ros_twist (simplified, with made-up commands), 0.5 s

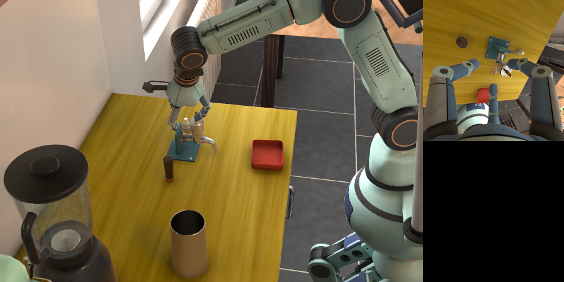R 510 84 1078, 18 -26 -95, -23 -95 22, 59, tips 0 -37 146, 32 18 146, -33 19 146. Base. Camera 170 1170 1906, 18 -76 -63, -97 -22 -1

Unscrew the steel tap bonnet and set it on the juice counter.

twist: {linear: {x: -0.026, y: -0.130, z: -0.016}, angular: {x: 0.43, y: 0.01, z: -1.15}}
gripper: {position: 0.059}
thumb: {thumb_x: 0.000, thumb_y: 0.000, thumb_z: 0.000}
index: {index_x: 0.000, index_y: 0.000, index_z: 0.000}
middle: {middle_x: 0.000, middle_y: 0.000, middle_z: 0.000}
cmd_vel: {linear: {x: 0.000, y: 0.000}, angular: {z: 0.000}}
